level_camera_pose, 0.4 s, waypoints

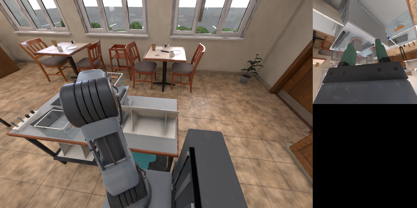R -316 459 533, -25 94 25, -70 1 -71, 50. Base. Head -83 43. Camera 1529, 0 68 73, 100 0 0
R421615383475594525430501429050 B500500500 E500500

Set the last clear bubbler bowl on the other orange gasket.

R431640368494598517405500467050
